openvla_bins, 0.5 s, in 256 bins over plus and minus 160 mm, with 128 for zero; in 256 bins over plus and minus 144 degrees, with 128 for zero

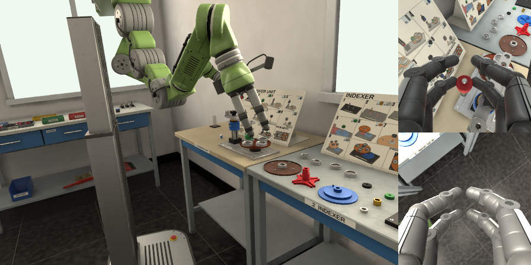R 133 -13 608, 41 91 10, -15 17 -97, 4, tips 18 -10 147, 18 10 147, -18 10 147, -18 -10 147. L 226 -204 1403, 73 60 -32, -56 27 -78, 15, tips 19 16 147, 18 -16 146, -18 -18 147, -18 18 147. Base. Camera 455, -8 -96 -26

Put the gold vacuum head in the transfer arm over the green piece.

128 128 128 128 128 128 8 128 128 128 128 128 128 128 128 128 128 128 128 134 141 40 129 135 130 32 128 128 128 128 128 128 128 130 127 128 127 127 128 128 128
